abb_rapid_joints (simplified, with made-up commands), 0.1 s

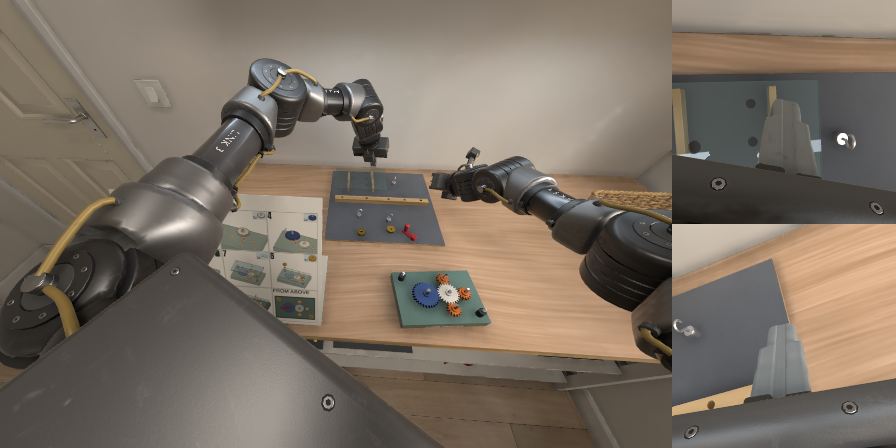R joints 88 -5 -108 47 -29 -12 -60, 790 82 920, 67 38 -63, 43 -90 -9, 0. L joints 100 23 -122 56 -48 4 -33, 782 318 922, 49 2 -87, 26 -96 12, 0. Torso joints 697. Base. Head 33 49. Camera 116 43 1390, 55 36 -75, 55 -83 0
T_ROB_R: MoveAbsJ [87.6,-5.4,-107.6,46.7,-29.3,-11.8,-60.0], v10, fine, tool0;
T_ROB_R: g_MoveTo 0.0;
T_ROB_L: MoveAbsJ [99.8,23.1,-121.8,56.2,-48.1,4.0,-33.0], v10, fine, tool0;
T_ROB_L: g_MoveTo 0.0;
Set_torso [697.3];
Set_base [0.0,0.0,0.0];
Set_head [33.4,48.9];

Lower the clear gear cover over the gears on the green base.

T_ROB_R: MoveAbsJ [87.6,-5.3,-107.6,47.0,-29.3,-11.9,-59.9], v500, fine, tool0;
T_ROB_L: MoveAbsJ [99.8,23.0,-121.8,56.3,-48.2,3.9,-32.9], v500, fine, tool0;
T_ROB_L: g_MoveTo 0.4;
Set_base [0.0,0.0,5.6];
